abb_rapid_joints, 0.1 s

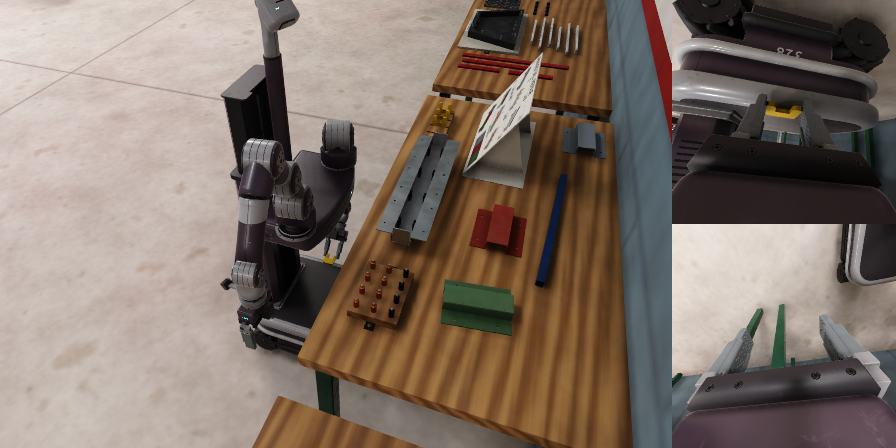R joints 82 27 -3 120 0 35 -82, 112 -543 769, 0 -1 -100, 0 100 -1, 94. L joints 108 130 -2 66 155 -29 9, 1 221 257, 0 -67 -74, 100 1 0, 47. Torso joints 498. Base. Camera 601 -1171 1855, -28 68 -68, 93 36 -2
T_ROB_R: MoveAbsJ [81.7,27.3,-2.7,119.8,0.2,35.2,-81.9], vmax, fine, tool0;
T_ROB_R: g_MoveTo 94.0;
T_ROB_L: MoveAbsJ [108.2,130.1,-1.6,65.7,154.9,-29.3,8.9], vmax, fine, tool0;
T_ROB_L: g_MoveTo 47.4;
Set_torso [497.5];
Set_base [0.0,0.0,0.0];

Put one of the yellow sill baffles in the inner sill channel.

T_ROB_L: MoveAbsJ [107.6,125.2,-0.1,71.0,154.2,-27.5,10.3], vmax, fine, tool0;
T_ROB_L: g_MoveTo 37.5;
Set_base [0.0,0.1,0.0];
